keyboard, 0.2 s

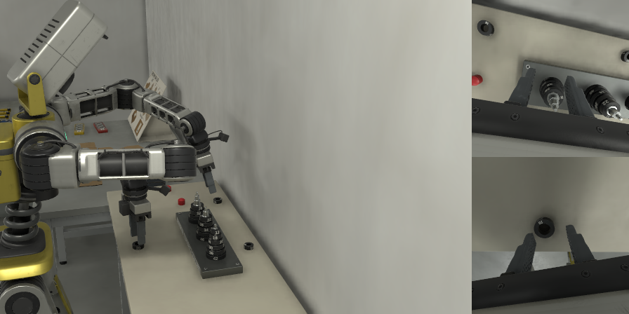R -280 772 1504, 0 100 0, 49 0 -87, 47. L -79 689 1676, 23 97 5, 25 -1 -97, 45. Base. Camera 813, 0 33 94, 100 0 0

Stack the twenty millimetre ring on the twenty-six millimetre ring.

R> a3 w7 q1 L> d3 f15 w43 q2
